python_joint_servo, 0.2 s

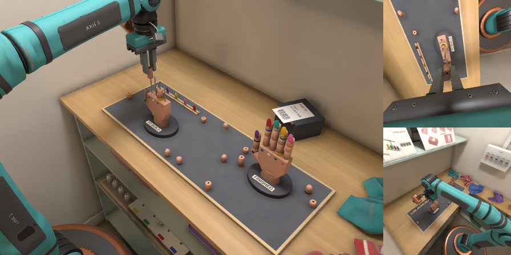R joints -27 -10 98 0 92 -81, 497 218 1076, 0 0 -100, -95 -30 0, 17. Camera 224 -632 1604, 33 68 -66, 90 -44 0
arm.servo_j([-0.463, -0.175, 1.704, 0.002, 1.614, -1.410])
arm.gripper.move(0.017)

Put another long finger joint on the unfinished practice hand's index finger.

arm.servo_j([-0.462, -0.176, 1.712, 0.002, 1.606, -1.411])
arm.gripper.move(0.000)
